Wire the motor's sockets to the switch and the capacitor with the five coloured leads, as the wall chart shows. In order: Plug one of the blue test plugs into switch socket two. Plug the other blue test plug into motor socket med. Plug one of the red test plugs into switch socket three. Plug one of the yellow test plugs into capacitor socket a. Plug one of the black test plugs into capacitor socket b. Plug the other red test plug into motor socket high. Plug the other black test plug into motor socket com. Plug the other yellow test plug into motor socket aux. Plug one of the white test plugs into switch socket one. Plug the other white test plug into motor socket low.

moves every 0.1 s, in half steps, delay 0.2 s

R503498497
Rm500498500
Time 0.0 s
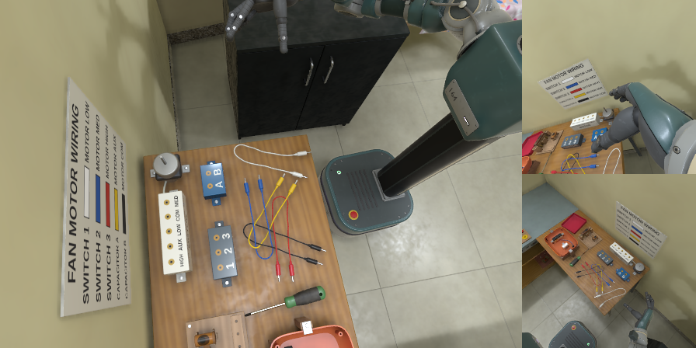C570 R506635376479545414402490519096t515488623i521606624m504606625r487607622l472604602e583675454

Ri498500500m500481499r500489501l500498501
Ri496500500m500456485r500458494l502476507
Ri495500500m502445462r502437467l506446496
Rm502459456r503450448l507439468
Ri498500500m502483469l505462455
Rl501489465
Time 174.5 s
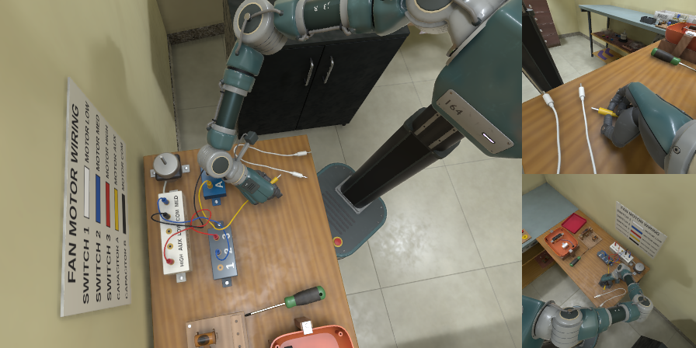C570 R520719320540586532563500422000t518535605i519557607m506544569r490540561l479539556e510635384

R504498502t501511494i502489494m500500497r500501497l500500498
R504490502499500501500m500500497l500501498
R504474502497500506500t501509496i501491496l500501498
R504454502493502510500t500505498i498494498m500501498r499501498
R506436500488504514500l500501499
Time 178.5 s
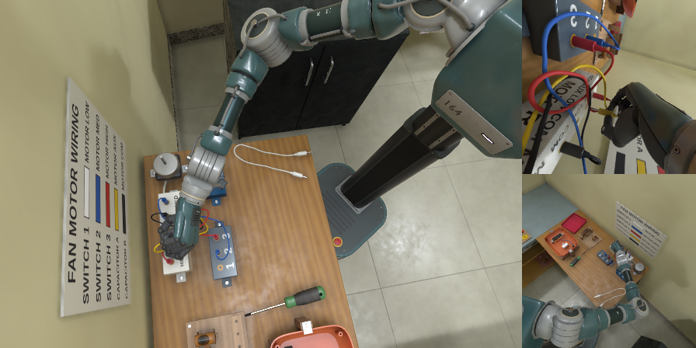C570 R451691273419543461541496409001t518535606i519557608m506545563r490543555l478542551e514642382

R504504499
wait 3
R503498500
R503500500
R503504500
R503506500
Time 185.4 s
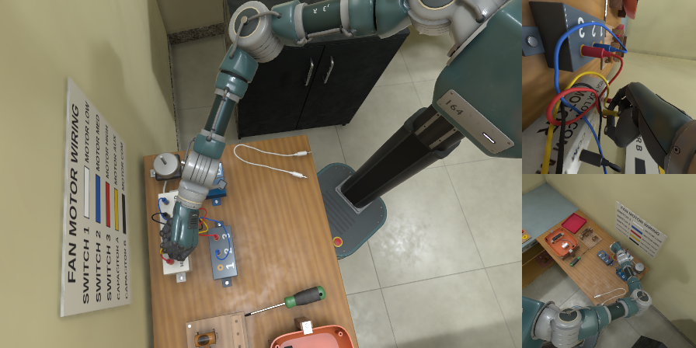C570 R451698273425556463541495409000t513537605i519557608m506545563r490543556l478542551e507633378

R506504503t507517491i504483489m500500503r500499501l500499501
R506500503t505506497i501494496m500499506r500499504l501499503
R506496503t505498501i500503500m500499510r500496507l501498507
R504486502t504496501i499504500m500499508r500498508l500499505
R503476500t504496501i500504500
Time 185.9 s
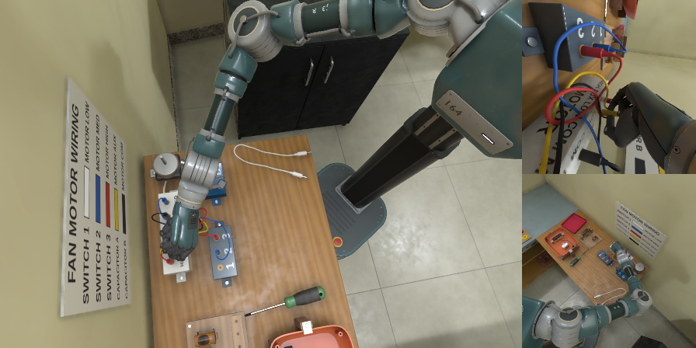C570 R451698273426557464541496409000t514536605i518557608m506544565r490542558l478541552e507633378

R501468499t502497501i500502500m500500502r500500502l500500502
R503472500t500500501r500500501
R503482500t499501500i500499500
Rl500500501
hold
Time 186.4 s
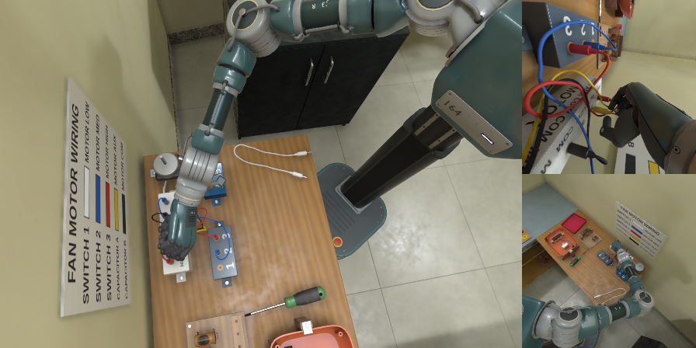C570 R451693274426557464541496409005t519532607i518562608m506543574r490540565l478540558e506631381

Rt500502500i500497500
Rt500504500i500495500
hold
R504500499t500503500
Rt500501498i501497498l501500500
Rt501505496i502493495m500500497r500500497l501500498
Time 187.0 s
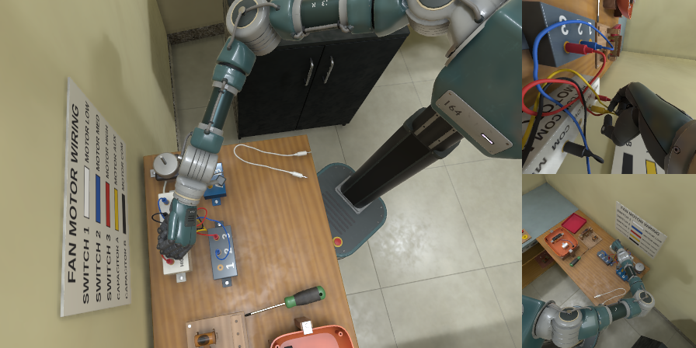C570 R451692273426557464541496409000t518536606i518557608m507543574r490540566l478540559e506631381

Rt501506496i502492495
Ri501494498m500500497r500500497l501500497
R506502500t500505498m500500497r500500497
R506506500m500500497r500500497l500500498
R504512502t500504499i500495498m500500497r500500497l500500498
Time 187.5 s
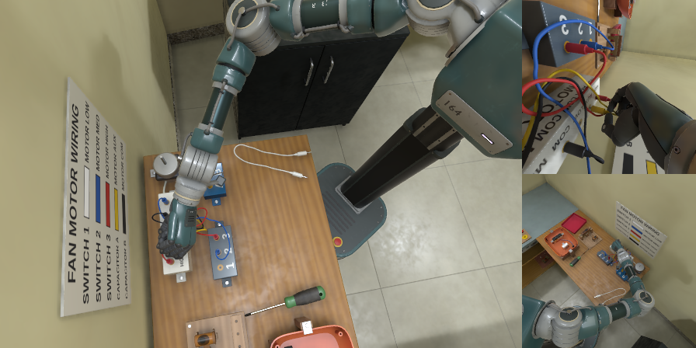C570 R451692273426557464541496409000t518538605i520554607m507543571r490540563l479540557e506631380

R503518500t500503499i500496498m500500497r500500497l500500498
R503522500t501502500i500497499m500500497l500501498
R504524502t501501500i500498499m500501498r500501499
R504526504i500498500m500501500r499502500l500501500
R505528506t502500500m500500502r499502501l500500501
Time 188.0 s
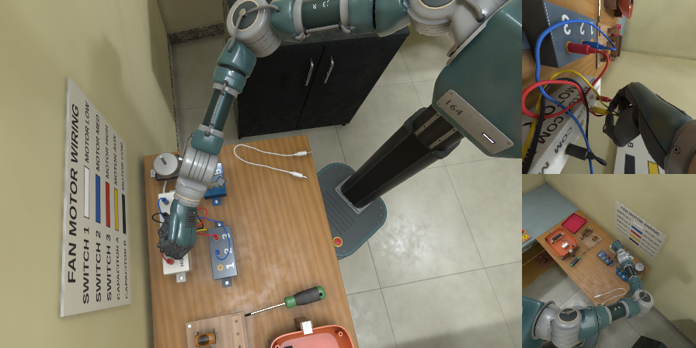C570 R451693273426556463541495409000t516538605i519554607m507543566r491540559l479540553e506631379

R504528507t501501500r500501502l500500502
Rr500500501
Rt501502500l501500500
Ri500497500r500500499
Rm500501499
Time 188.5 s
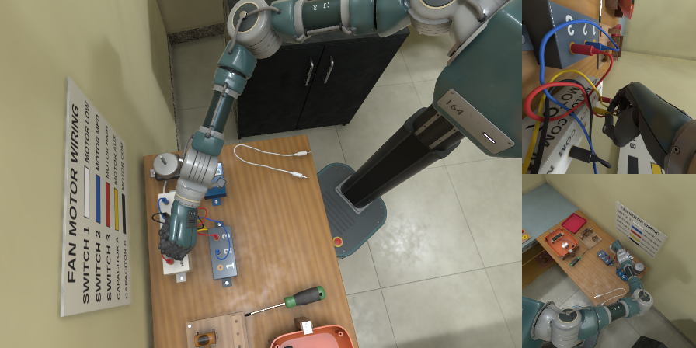C570 R451694273426556463541495409000t516537605i519554606m507544566r490541559l479541554e506632379

Rl500500499
R503522506
R503524506
hold
Rt502505498i501496499
R503516506t502512494i502489495m500499501l500500501
R503508506t504519488i504483489m500499500l501500500
R504500504t504522485i504480485m500500499r500501498l500501499
R504496504m500501498l500501498
R504494504t505522485i505479485m500501498
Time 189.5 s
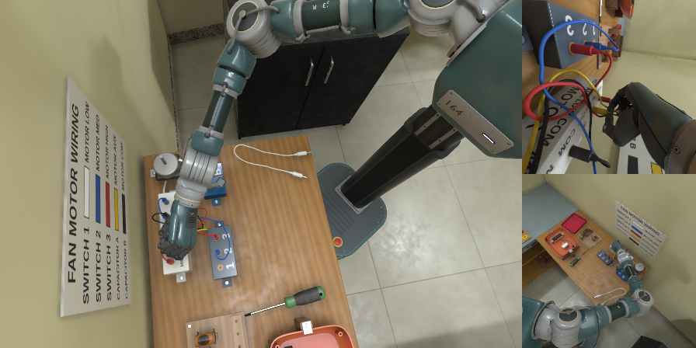C570 R451694273426556464541495409000t516538605i519554607m507544566r490541559l479541554e506631379

Rm500501498r499501498l500500499
Rl500500499
hold
Rt504522484i505479484
Rt503515490i504485489m500499502r500499502l500499501
Rt501502498i500499497m500500504r500499504l501498505
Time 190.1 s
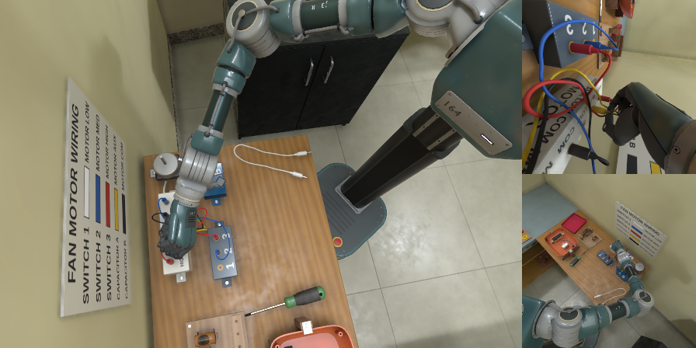C570 R451694273426556464541496409000t517540606i519554607m507545563r490543556l478542551e506632380

Rt501491502i499509500m500497508r501497507
R504498502t500489502i498511500m499499508r500498507l501499506
Rt500489503i499511501r500499505
Rt500496500i500504501m500500502r500500502l501499502
Rt500500499m500500502r500500502l500500501
Rr500500501l500500501
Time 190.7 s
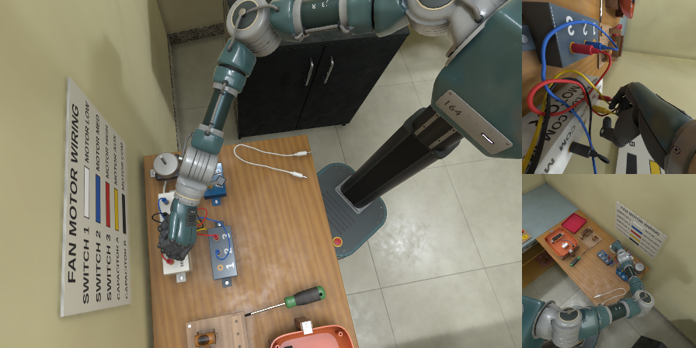C570 R451694274426556464541496409009t518529608i518564607m506543573r490540565l479539558e506631380

R504500499
hold
R504500499
hold
R508496500
R511488503
R518476508
R524466508
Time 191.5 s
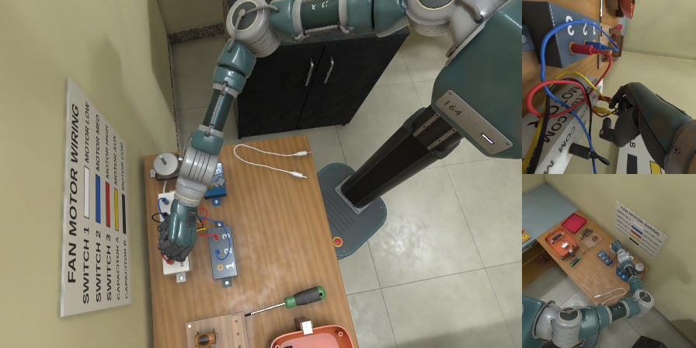C570 R451694274426557464541496409010t518529607i518565608m506543574r490540566l478539559e507632381

R526450511502504496500
R526438511502508493500
R529436511502514490500
R528442512502520487500
R529452514503528486500
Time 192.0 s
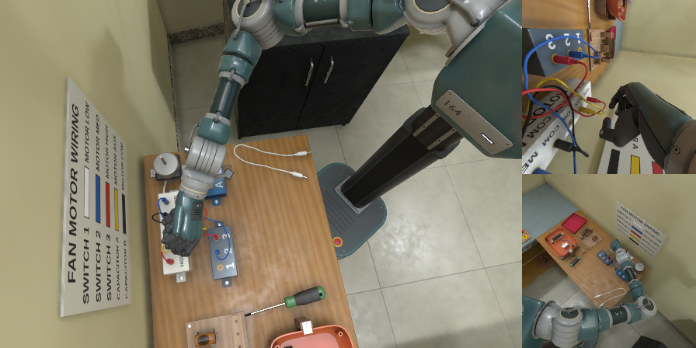C570 R456683276426559467538495408010t518529607i518565608m506543574r490540566l478539559e509632387

R529462517506534486500
R532474517505538487500
R532482517505538490500
R535488520505538490500
R536490521505538487500
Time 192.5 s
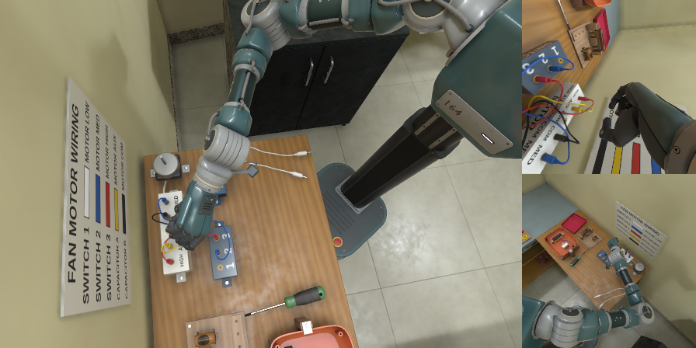C570 R464672282429569490509495400010t518529607i518565608m506543574r490540566l478539559e515640389

R541494524503536486500
R546494529504534483500
R552494536501532477500
R558496539500528473500
R562496544497520470500
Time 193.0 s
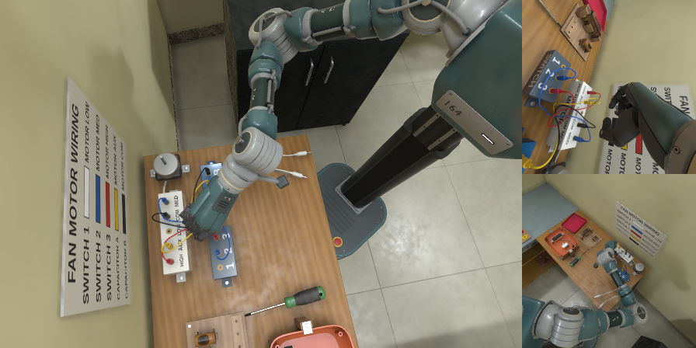C570 R475670289440579514475499403010t518529607i518565608m506543574r490540566l478539559e519646386

R563496545497516467500
R563496545497510464500
R562498544495504462500
R560498545495498462500
R559498544495494462500e516474556
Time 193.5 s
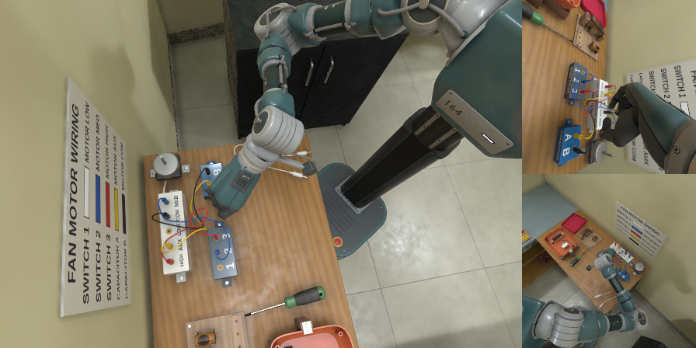C570 R490670300465592519461505408010t518529607i518565608m506543574r490540566l478539559e522646392

R556498541495492462500
R555500539496490460500
R552500539496486460500
R549500539496486463500
R547500539496486463500
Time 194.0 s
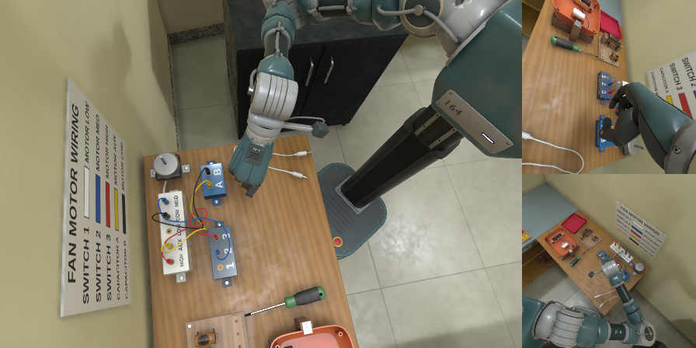C570 R508670312502599513471513405010t518529607i518565608m506543574r490540566l478539559e526636409

R545504540496486463500
R545512543496488463500e525474539
R548522543496490466500e534486537
R554536540496492469500e542498534
R559550535494496473500e553510530
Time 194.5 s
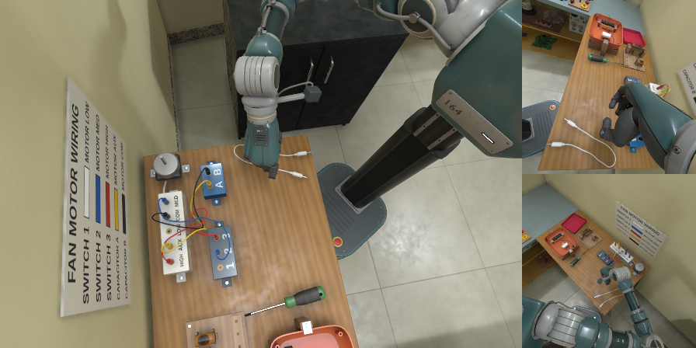C570 R519672322530595511487516402010t518529607i518565608m506543574r490540566l478539559e530629419

R560564527491504481500e567522528
R553574519489512491500
R539584510489518497500
R527590503487522498500
R516590499487522501500
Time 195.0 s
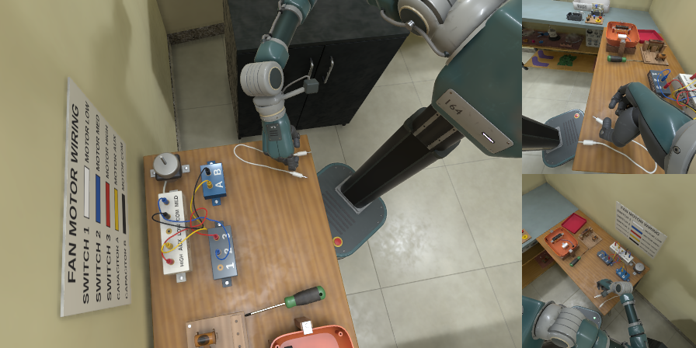C570 R534686331549587504489510401010t518529607i518565608m506543574r490540566l478539559e545632426

R506586497490520501500
R503570497493516498500
R500554497496510498500
R500534497
R500518497500502500500
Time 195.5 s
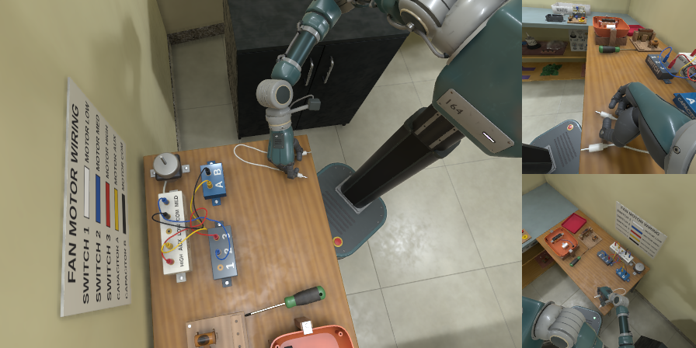C570 R538709331549586486471501404010t518529607i518565608m506543574r490540566l478539559e562643425

hold
R501502499
R501500499
hold
hold
hold
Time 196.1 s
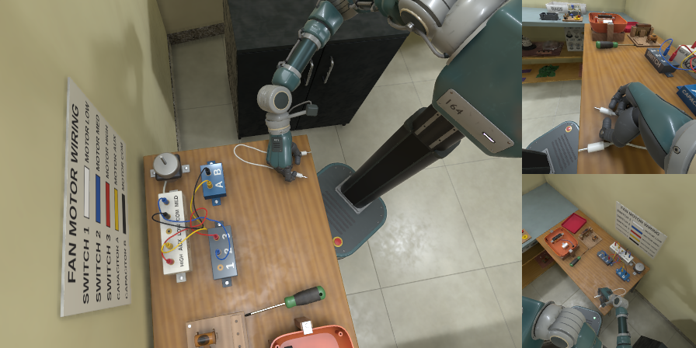C570 R538714330549586484469500405010t518529607i518565608m506543574r490540566l478539559e564645424

hold
R500498497
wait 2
R501500499
hold
R501502499
R502506490
R502512485499498501500
R502518485
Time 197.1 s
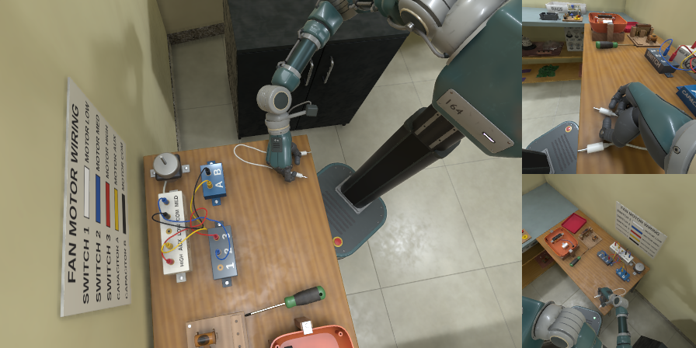C570 R537714330549586484469500405010t518529607i518565608m506543574r490540566l478539559e563645423

R500522489
R502520493
R501514499
R501506499
hold
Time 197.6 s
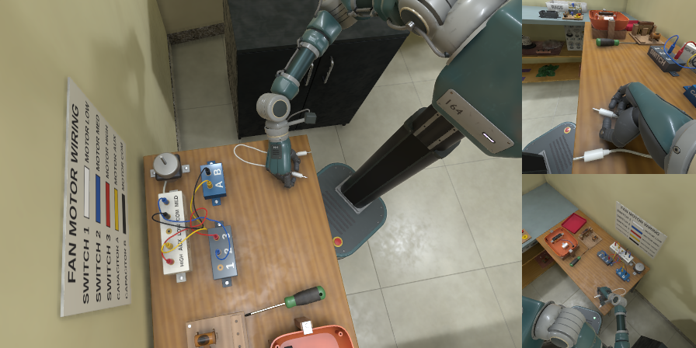C570 R537719327549586484470500405010t518529607i518565608m506543574r490540566l478539559e563649420

Ri499499500
Rt499500500
hold
hold
hold
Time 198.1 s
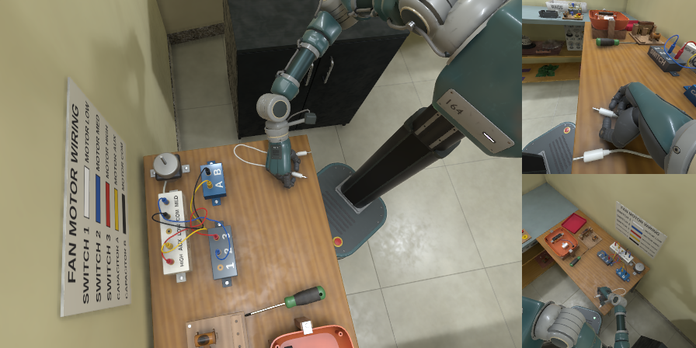C570 R537719327549586484470499405009t518529606i518564608m506543574r490540566l478539559e563649420

hold
Rt499504500i500495500
Rt500505500
Ri501495500
Ri501495500
Ri501495500
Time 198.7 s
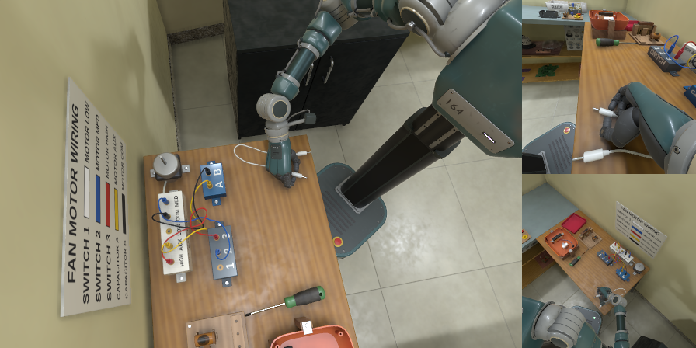C570 R537719327549586484470499405005t518532606i518561608m506543574r490540566l478539559e563649420

Rt499499500i500499500
Rt500503498i501495497m500500498r500500499l500500499
Rt500508496i501492495m500500497r500500497l501500497
Rt501510496i502490495m500500497
Rt500507497i501493497m500500497r500500497l501501497
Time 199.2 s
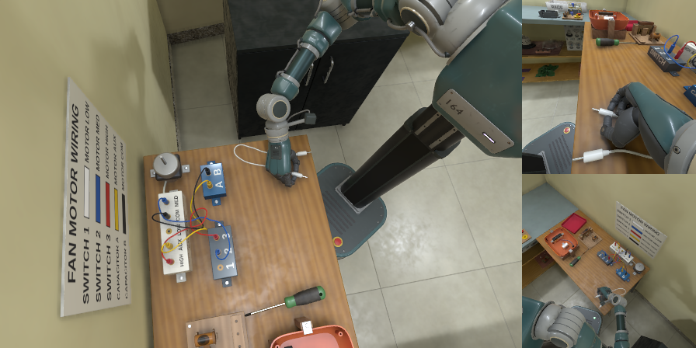C570 R537719327549586484470499405002t518533606i519557608m506543574r490540566l478539559e563650420

Rt500507497m500500497r500500497l501501498
Rt500509496i500491495m500500497r500500497l500500498
Rt501510496i502490495m500500497r500500497l500500498
R500498500501500501500t501511495i502489494m500500497r500500497l500500498
R500490500t501512494m500500497l500501498
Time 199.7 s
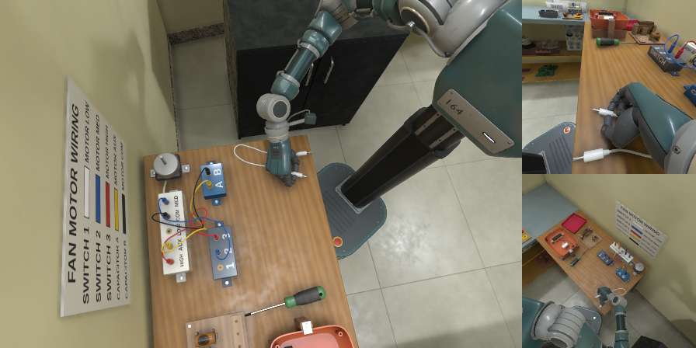C570 R537719327549586484470500405000t518535606i519556607m506543568r490540561l479540555e564649420

R501476499503500506500t501509496i501491495m500500497r500501498l500501498
R503458497505500509500t501505497i501494497m500500497r500501498l500501498
R503438497509498513500m500501498
R500420497515496516500r500501499l500501499e478466523
R492408494518494519500t501506497m500502499e468468516
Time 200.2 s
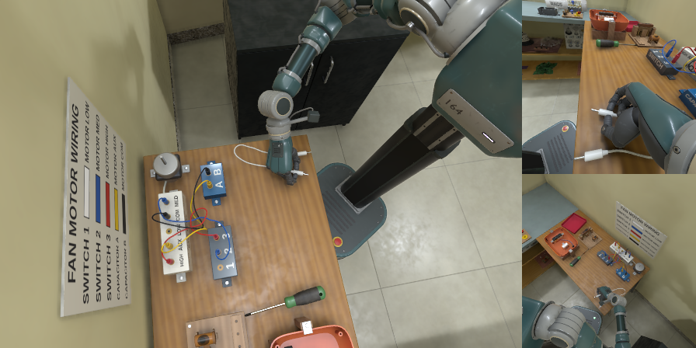C570 R537714327546588486470501405000t518535606i520556608m506543564r490540557l478541552e563647422

R481406491519494521500t501508496i502492496r499502499
R464410487517492522500t501509496i502491495
R447418481515492519500t501510495i502490494
R438426471513494518500
R434434458509494519500t500506497i500494497
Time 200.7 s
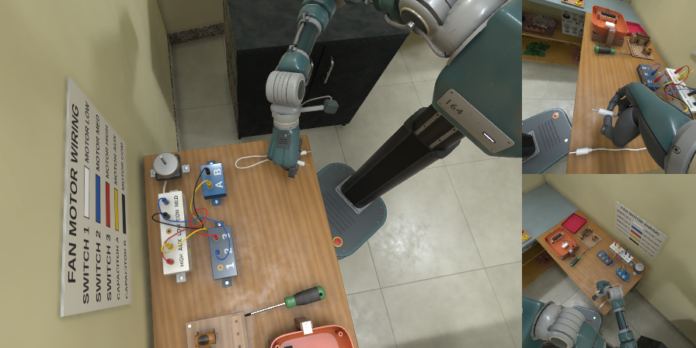C570 R532691326529596502474510404001t518534606i520556608m506545562r490542556l478542551e552639425

R439442445505494520500t500505497i499495497
R449452430502494523500
R461462422500494527500
R474472418499496531500
R482480419496498534500t501505498
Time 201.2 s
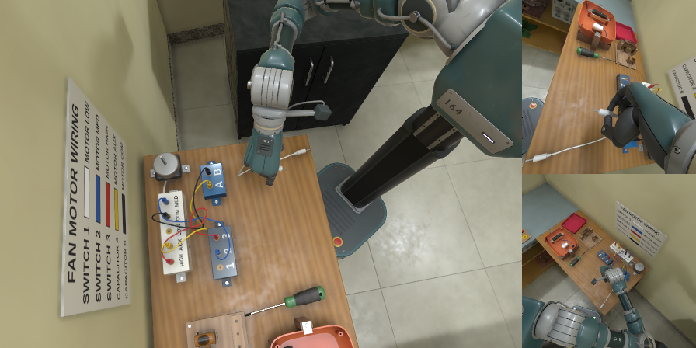C570 R515675315511599510477513404001t518535606i519556608m506545562r490542556l478542551e532640411

R483490423494498538500t501506497i501493497
R479496427496498539500t501508497i501492496
R470498429496500539500t501509496i502491495
R462500429496502539500t501508496i502492496
R454504426497502541500t501509495i502491495
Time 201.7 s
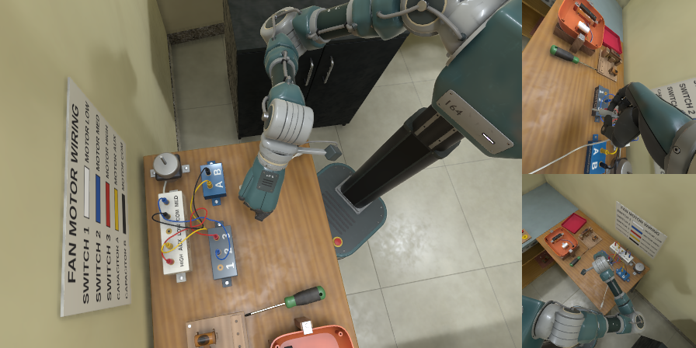C570 R507670294480598508477504403001t518535606i519556608m506545562r490542556l478542551e525650390

R448508426500502541500t501510495i501490494r500501500
R446514427503504541500t501512494i501489493
R450522434504504540500
R457532442507504540500
R467544452510506540500
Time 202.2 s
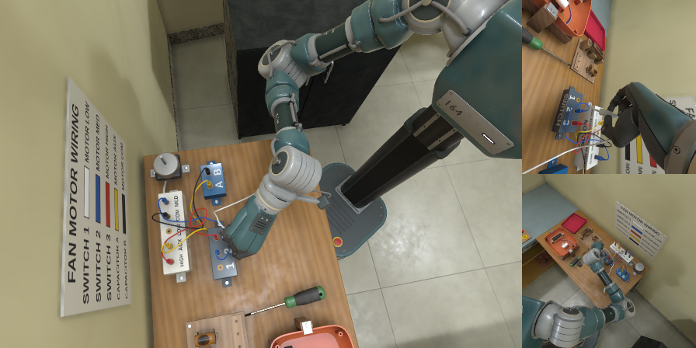C570 R492672274447584509475495403001t518535606i519556608m506546562r490543556l478542551e524656371

R476558462511506539500
R484568474511504536500
R492572486509502530500t503512493i498489493
R497568494508500523500
R500558497506500519500
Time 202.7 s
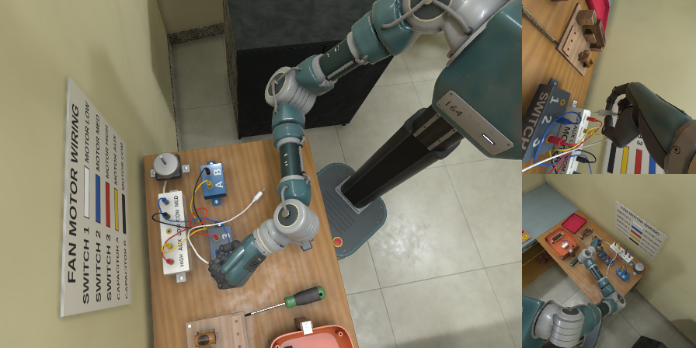C570 R482683262422560519473495404001t517535606i523556608m506546562r490543556l478542551e529661359

R501544499504500513500t503507496i499493496
R503526500t502505497i499495497
R503512500500500503500
Rt500506498i501494497
hold
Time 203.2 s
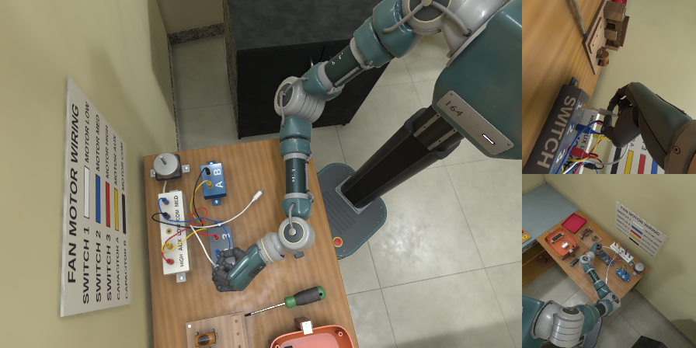C570 R481696262414547522473496404001t518535606i519556608m506546562r490543556l478542551e534664356

hold
hold
hold
R501498501
hold
hold
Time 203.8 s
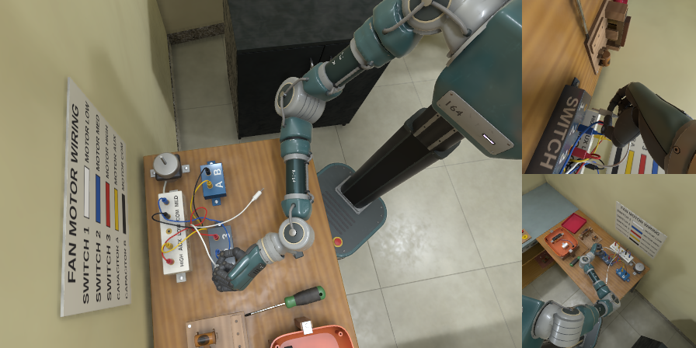C570 R481697262414546522473495404001t518535606i519556608m506546562r490543556l478542551e534664356

hold
R507504502
R508508503
R510510502
R506508500
R506506500
R503502500
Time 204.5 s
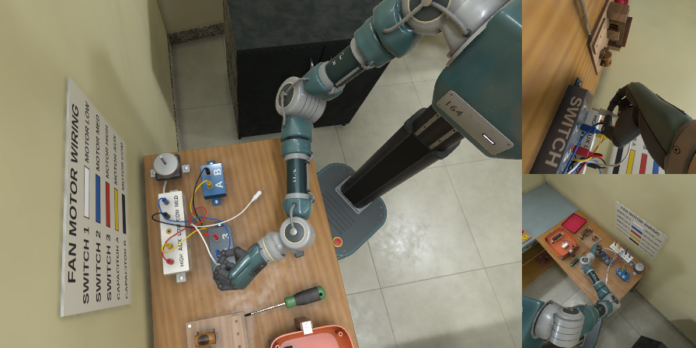C570 R482698262414546522473495404001t518535606i519556608m506546562r490543556l478542551e535665357

hold
hold
hold
R501502499
R501504499
R503504500
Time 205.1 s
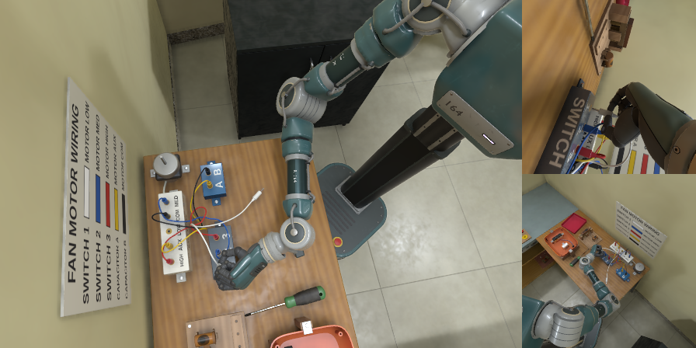C570 R482699262414546522473495404001t518535606i519556608m506546562r490543556l478542551e535665357

R503504500
R503506500
hold
hold
hold
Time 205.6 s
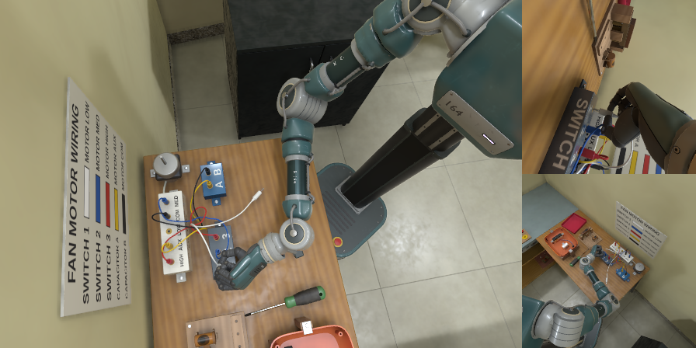C570 R482701262414546522473495404001t518535606i519556608m506546562r490543556l478542551e536665356

R503504500t501509496i502491496m500499501
R501510499t501511494i502489494
R503516500t502513493i502487492
R504524502t502515492i501485491
R504528502t503517490i502483488
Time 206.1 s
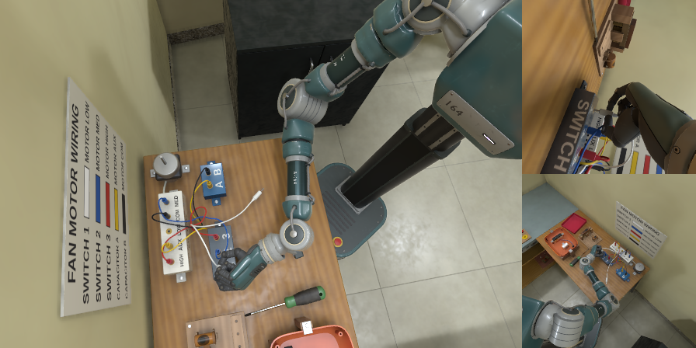C570 R482702262414546522473495404000t516535606i520556608m506545563r490543556l478542551e536665356

R503524500t504519488i504481487m500501499e499500496
R503524503t505521487i505479485
R503524503t506523485i505478483
hold
hold
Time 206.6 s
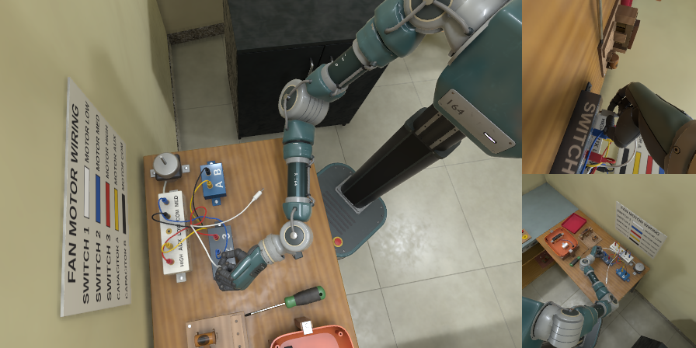C570 R482704262414546521473494404000t514536605i518556608m506545562r490543556l478542551e536665355

hold
R501512501
R501506501t507519489i504481487m500499502r500499501l501499501
R501502501t506508496i502492494m500499506r500498503l501498504
R501498501t505499500i500502499m500498508r500497507l500499505
R501488501t504497501i499505500m500500506r500498508l501498507
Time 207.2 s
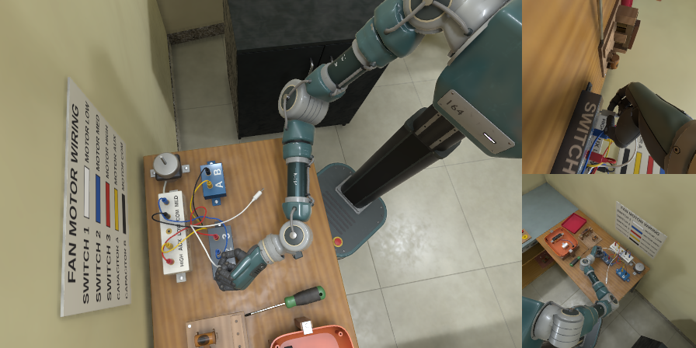C570 R482704262414547522473495404000t513536605i519556608m506545563r490543556l478542551e536665355

R503478503t503497501i499505500m500500506l500499505
R500472503i499504500m500500502l501499503
R500474503i500501500m500500502r500500501l500500501
R501482501i500499500m500500502r500500501
hold
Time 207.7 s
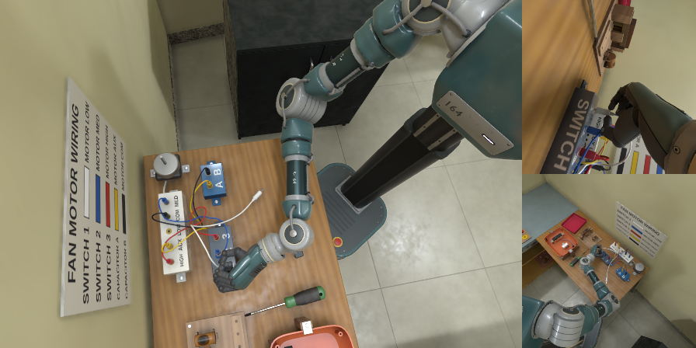C570 R482701262414547522473495404005t518533606i518562608m506544573r490540565l478539559e535665356

hold
Rt499502500i500498500
Rt499505500i500495500
hold
hold
Rt500498499
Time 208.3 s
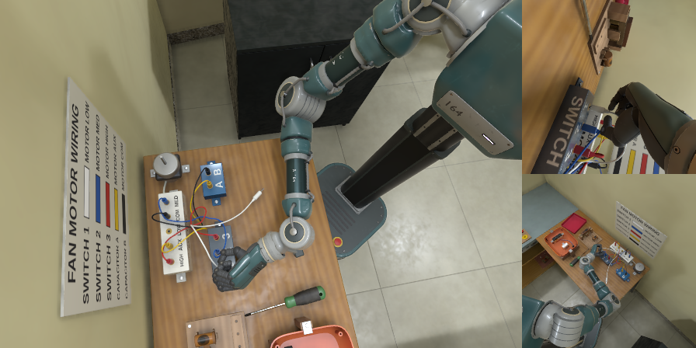C570 R482698262414546522473495404002t518535606i518559608m506544574r490540566l478539559e535665357

Rt500503497i501494497m500500498r500501498l501500499
Rt501509495i502489494m500500497r500500497l501500497
Rt501511494i502489493m500500497r500500497
R503500500t501506498i501494497m500500497r500500497l501500497
R503502500t500503499i500496498m500500497r500500497
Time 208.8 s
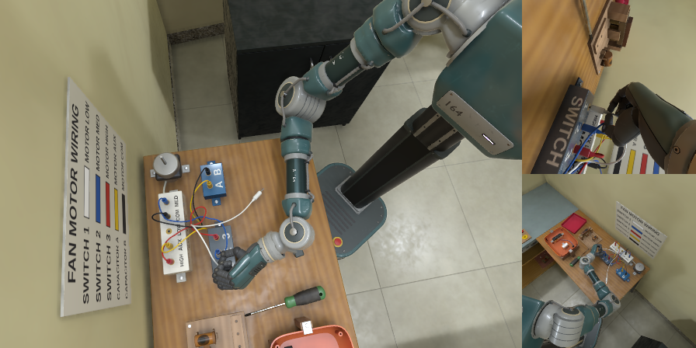C570 R482698262414546522473495404000t518538604i519554607m506544572r490540564l479539558e535665357

R503504500m500500497r500500497l501501498
R503508500t501502500i500496499m500500497r500500497l500500498
R501514501t501501500i500498499m500500497l500500498
R501518501i500498500m500500497r500501498l500501498
R501522501t501500501i500499500m500500499r500502499l500501500
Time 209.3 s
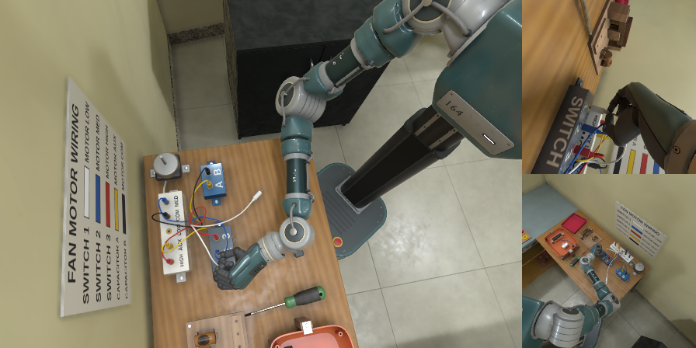C570 R482699262414546522473495404000t517539605i519554607m506544568r490540560l479540554e535665357

R501522501m500500501r500501501l500501501
R503522503m500500503r500500502l500500502
R504522504m500500503r500500503l500499502
R504522504m500500503l500499502
hold
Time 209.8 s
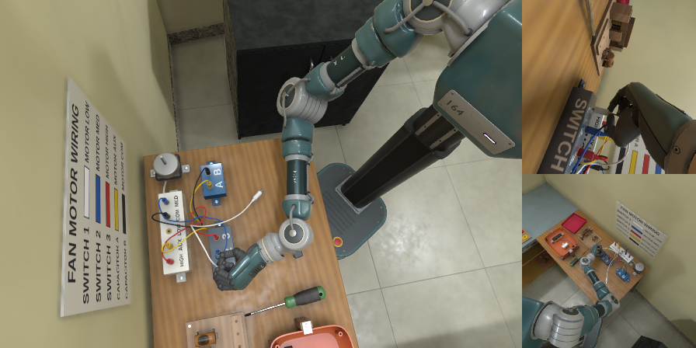C570 R482700262414546521473494404000t514538604i519555608m507544567r490541560l479540554e535665356

hold
hold
R504524507i501496499m500500499r500500499
R502526509l501501499
R502528509
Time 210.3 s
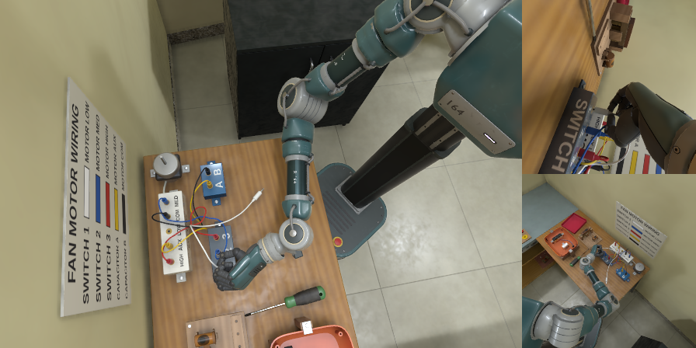C570 R482701262414546521473494404000t513538604i519556608m507544570r490541562l478540556e535665356

R501522507
hold
hold
R501514507t505506498i502492495
R501508507t506514493i503485490m500500499
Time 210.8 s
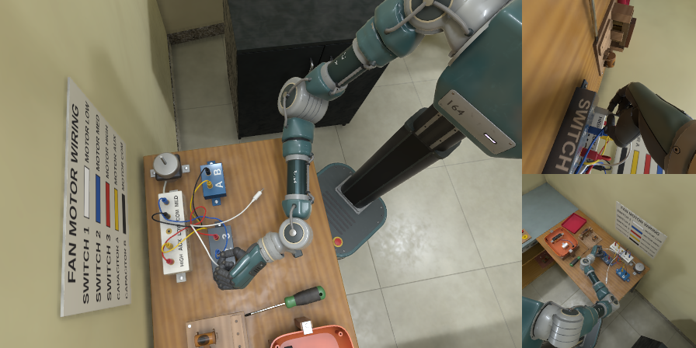C570 R482702262414546521473494404000t513538604i519556608m507544569r490541561l479540555e536665356

R503502506t506521487i504478483m500501498r499501498l500500499
R505498506t506521487i504478483m500500497r499500497l500500498
R504498504m500500497r500501497
Rm500500497r500501497l500501498
Rl500501498
